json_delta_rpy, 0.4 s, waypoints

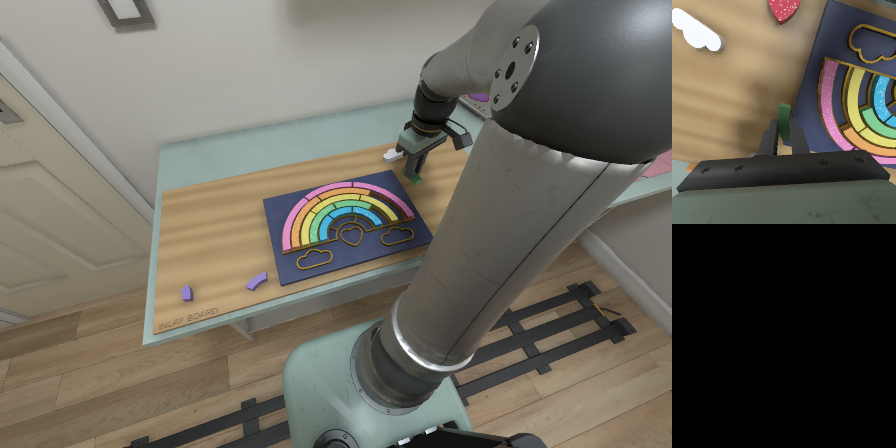R 400 -190 875, 1 -1 -100, -34 94 -1, 16. Base. Head -17 55. Camera 1 129 1333, 55 -17 -82, -30 -96 0

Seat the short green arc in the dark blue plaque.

{"arm": {"position": {"x": -55.6, "y": 88.8, "z": -4.4}, "rotation": {"roll": 0.6, "pitch": 0.3, "yaw": 0.1}, "grip": 0.00}, "base": {"forward": 0.1, "left": -0.1, "turn_left": 0.0}, "head": {"pan": -0.1, "tilt": 0.0}}
